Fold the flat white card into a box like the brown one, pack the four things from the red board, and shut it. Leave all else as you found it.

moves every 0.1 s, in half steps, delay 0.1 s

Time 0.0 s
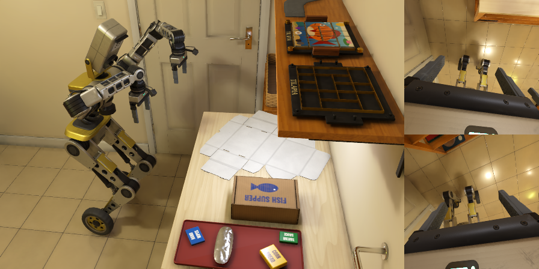C535 R421730626500600500469500405110e366687581 L463715692500600500469500405110e432673756

hold
R500496500 L500496500
R500488500e500488500 L500488500e500488500
R500476500e500474500 L500476500e500474500
R500464500e500464500 L500464500e500462500
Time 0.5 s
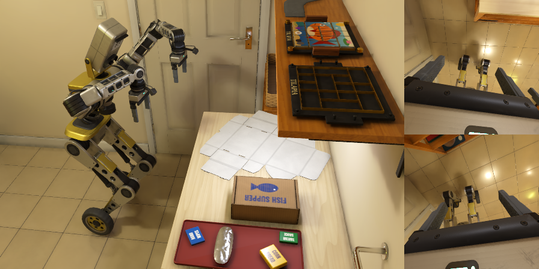C535 R421728626500600500469500405110e366686581 L463713692500600500469500405110e432672756

R500456500e500458500 L500456500e500458500
R500448500e500454502 L500446500e500456498
R500450500e500456502 L500450500e500456498
R500458500e500458500 L500458500e500458500
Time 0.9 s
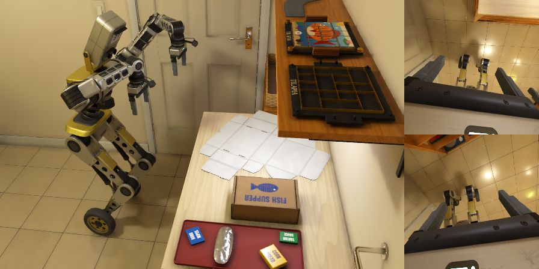C535 R421718626500600500469500405110e366677581 L463703692500600500469500405110e432664755

R500458500e500458500 L500458500e500458500
R500458500e500458500 L500460500e500458500
R500458500e500458500 L500460500e500458500
R500460500e500458500 L500458500e500458500
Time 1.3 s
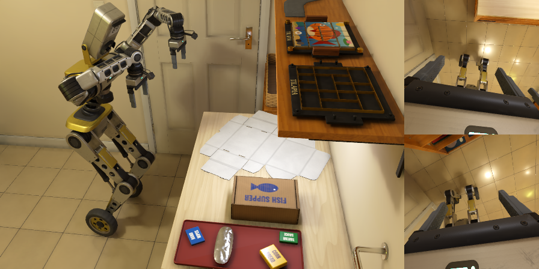C535 R421708626500600500469500405110e366668581 L463694692500600500469500405110e432654755

R500460500e500458500 L500456500e500458500
R500458500e500458500 L500458500e500458500
R500456500e500458500 L500458500e500458500
R500460500e500458500 L500460500e500458500
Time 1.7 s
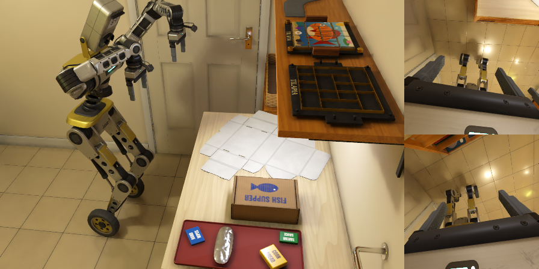C535 R421699626500600500469500405110e366659581 L463685692500600500469500405110e432645755

R500460500e500458500 L500460500e500458500
R500460500e500460500 L500460500e500458500
R500460500e500460500 L500460500e500460500
R500466500e500462498 L500466500e500462502
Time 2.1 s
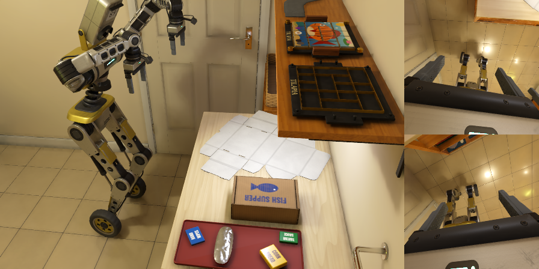C535 R421691626500600500469500405110e366650581 L463677692500600500469500405110e432636755

R500474500e500466498 L500476500e503464504
R500488500 L500488500
hold
hold
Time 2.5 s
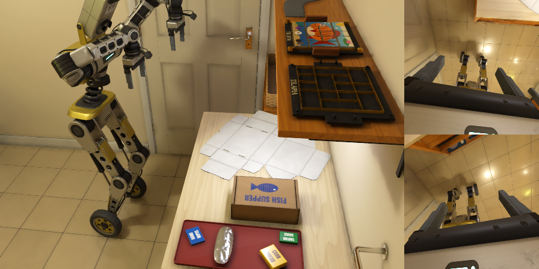C535 R421686626500600500470500405110e366643581 L463672692500600500469500405110e432629756

hold
hold
hold
B500500496
B500500486
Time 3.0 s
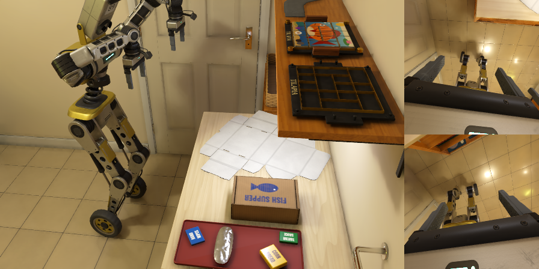C535 R421686626500600500469500405110e366644581 L463672692500600500469500405110e432629756

B500500473
R498500498 B500500460
L499500496 B500500449
B500500439
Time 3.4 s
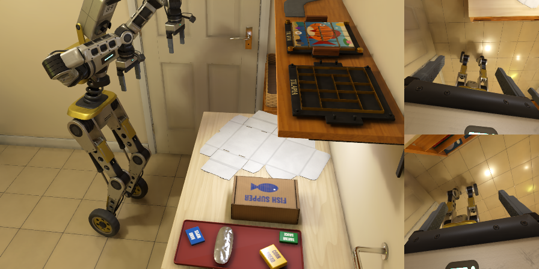C535 R414686620500600500461500408110e358644580 L462672682500600500460500408110e436629750

B500500432
B500500427
R498500498 B500500424
B500500423
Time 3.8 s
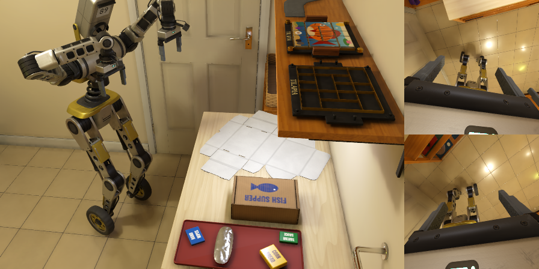C535 R396686608500600500443500418110e334644581 L456672658500600500442500418110e445629731

B500500425
B500500430
B500500436
B500500444
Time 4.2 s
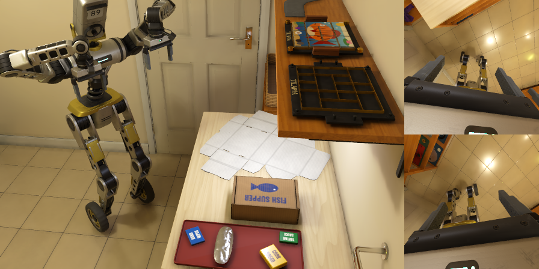C535 R375686600500600500426500433110e308644588 L445672636500600500426500433110e450629709

R502498500 B500500454
B500500466
R502500502 B500500479
R502500502 L502500502
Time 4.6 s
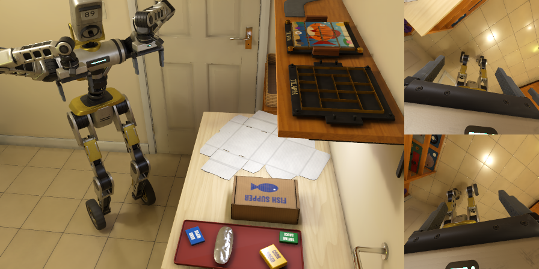C535 R363686598500600500418500443110e293644595 L436672625500600500418500443110e450629695

B505500499
B514500501
L502500498 B525500500
R503502495 B534500500
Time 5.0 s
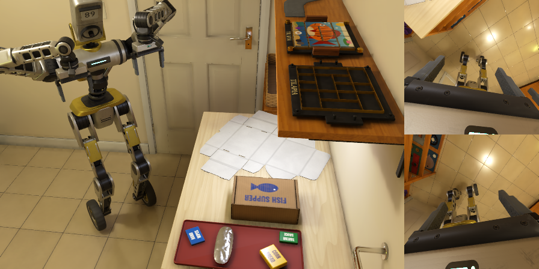C535 R364686597500600500418500443110e293644594 L437671623500600500418500443110e452629692

B543500500
B550500500
B557500500
B562500500
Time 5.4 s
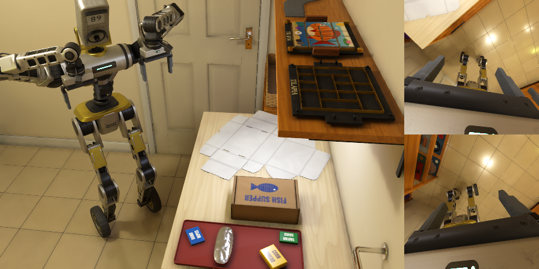C535 R376686579500600500418500443110e303644580 L449671606500600500418500443110e462629678

B566500501
B568500501
B569500500
B568500500
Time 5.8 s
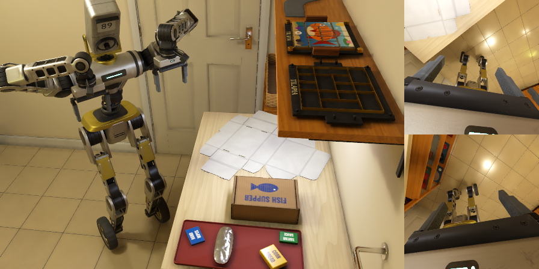C535 R392686556500600500418500443110e319644556 L466671582500600500418500443110e478629655

B566500500
B562500501
B557500501
B551500500
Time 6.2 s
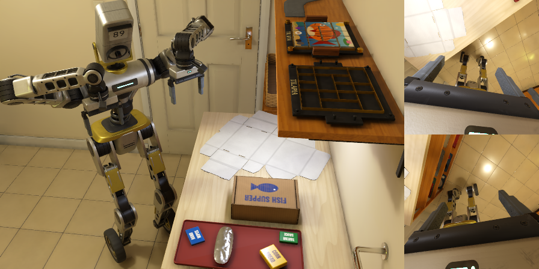C535 R409686532500600500418500443110e336644533 L482672559500600500418500443110e494629631

B543500500
B534500500
B525500500
B515500500
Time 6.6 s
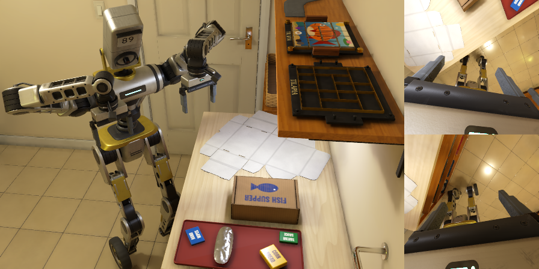C535 R419686518500600500418500443110e347644517 L492672545500600500418500443110e505629616

B506500501
B501500506
B499500516
B500500528
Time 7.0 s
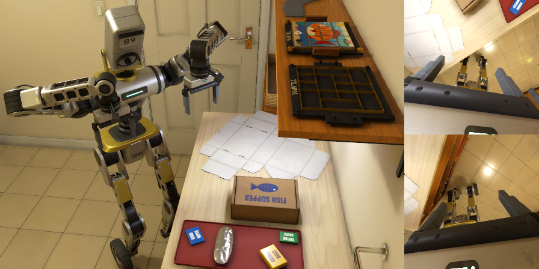C535 R421686516500600500419500442110e350644513 L494671544500600500418500442110e507629613

L502502502 B500500539
R502500500 L502500502 B501500548
B500500556
L502500502 B500500564
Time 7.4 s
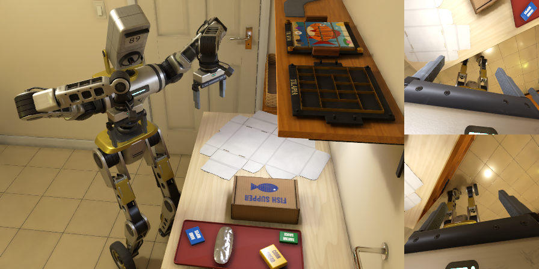C535 R434686519500600500426500432110e361644508 L503671555500600500426500432110e507629624

R502500502 B500500570
B501500575
B500500578
B500500580
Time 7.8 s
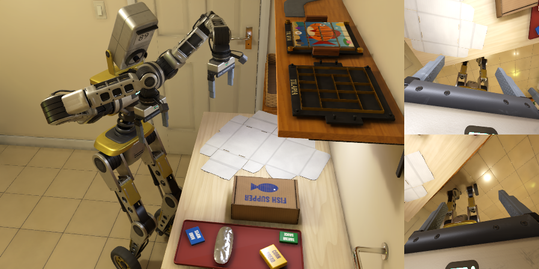C535 R454686526500600500443500418110e385643500 L514672577500600500442500418110e504630644

B500500580
B500500578
B500500574
B500500570
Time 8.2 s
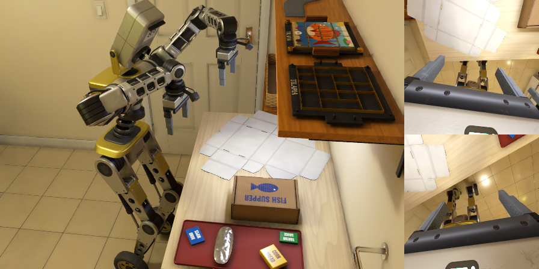C535 R474686540500600500464500407110e413643498 L520672603500600500463500407110e494630666

B500500564
B500500557
B500500548
R500500498 B500500538
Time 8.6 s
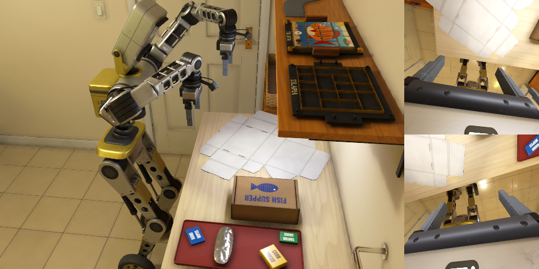C535 R487686553500600500482500402110e436643501 L520672624500600500481500402110e483630682

L500498498 B500500528
B500500517
R498500498 L499500496
hold
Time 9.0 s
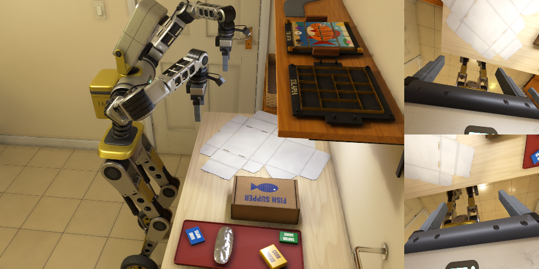C535 R491686559500600500489500401110e446644504 L520671632500600500489500401110e476629688

hold
hold
hold
R489538526499500494460 L521546493499508496500
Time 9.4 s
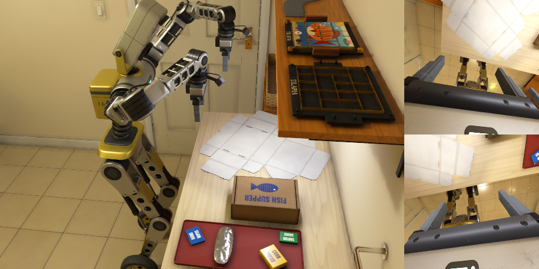C535 R491686559500600500489500401110e446644504 L519671632500600500488500401110e477629688

R481578551498500486460 L542592484497514492500
R478596562498502484460e520502511 L554614480497516490500e536540499
R476594562498502484460e527496521 L554610480497518490500e535538493
R474590560500500482460e539494531 L550610481497518490500e535544491
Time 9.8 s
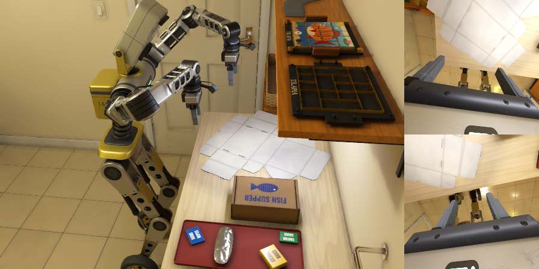C535 R487702569509600498488499401047e449644505 L528690628505600498479499402110e482635688

R474590562500500482468e548492544 L550610481497518490500e537548491
R476592562498502484500e561492562 L552610481496518488500e537550487
R476592560498502484500e572496581 L552610481496516488500e534554483
R478592560500502484500e576504597 L552610481495516491500e533558479
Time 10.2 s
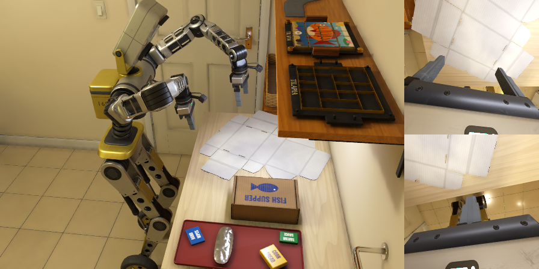C535 R482722582522598496487499401000e460643515 L539714624512599494466499406110e490645685

R476590562500500484500 L552610481495518491500
R476590562500500484500 L552610481496518488500
R476590562500502484500 L552608481496516488500
R476590560500502482500 L552608481497516490500
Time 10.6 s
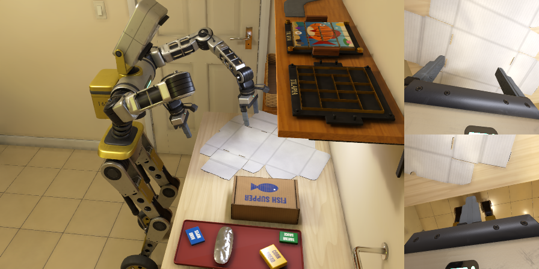C535 R477742596533594495487499401000e477646539 L550738620517598490454499411110e497659680

R478584558500502484500 L548602481497516490500
R485552538501500490500 L531564488497510492500
hold
hold
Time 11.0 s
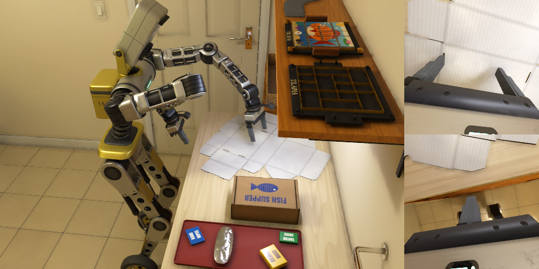C535 R473756606542591494486500401000e486661565 L558755617521597486446499416110e501674674

hold
hold
R500500500
R500500500 L500512500
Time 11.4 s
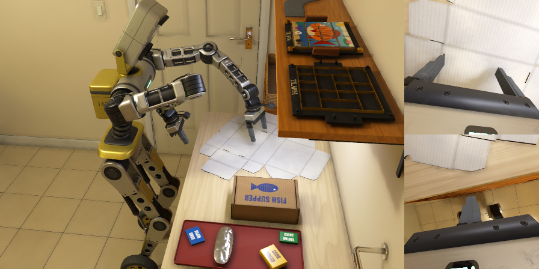C535 R473756605542591494486500401000e486661565 L558755617522597486446500416110e501674674

R502502502500502500500 L502532500
R504504501 L502544500e503534494
L502536500e501528496
L494524503500498500500e500514502
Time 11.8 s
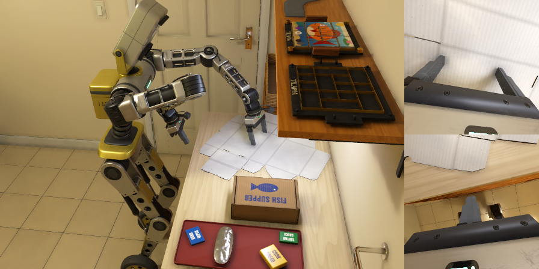C535 R473756605542591494485500401000e486661565 L558760617522596486446500416110e501678673

R502500500 L480524505502492502500e499500506
L465524507502486502500
L449526511503480504500
L439526512503478506500
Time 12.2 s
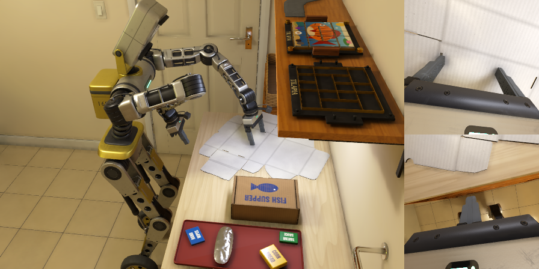C535 R473756605542591494485500401000e486661565 L555760617525596486452500412110e501677675

L435526513503478506500e497494521
L433526513503476506500e497498521
L433528515503476506500e498498514
L435528515503476506500e498498512
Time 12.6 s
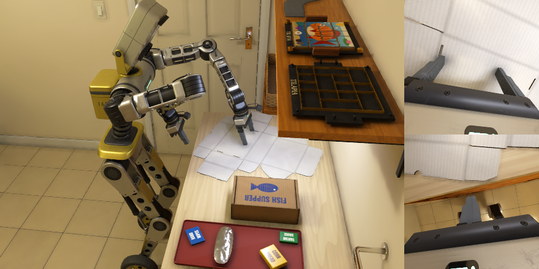C535 R473756605542591494485500401000e486661565 L545760619527596490467500406110e500673679

L433528515503478506500e500510512
L439528512503480508500e500516514
L445528512503482508500
L459528510501488508500
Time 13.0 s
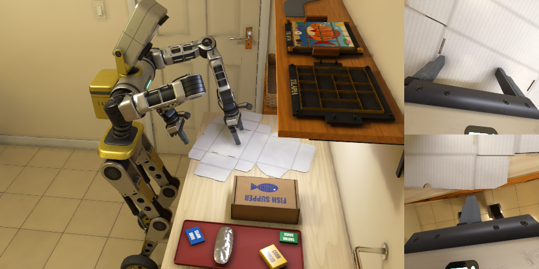C535 R473756605542591494485500401000e486661565 L535760621529596494481500402110e499671683

hold
hold
hold
hold
